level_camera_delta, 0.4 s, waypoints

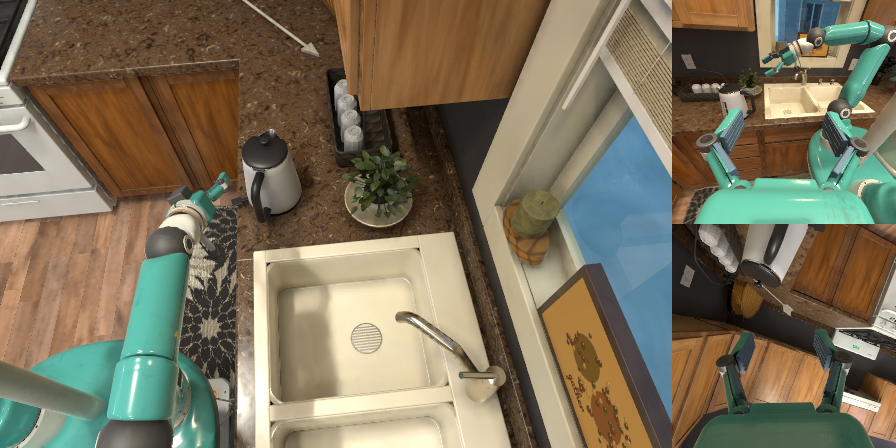R -281 754 533, 0 50 86, -90 38 -22, 75. L -698 690 477, 100 7 -6, -6 -1 -100, 96. Camera 2009, -2 86 51, 100 2 0

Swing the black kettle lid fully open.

R506513536506537572492 L500500500
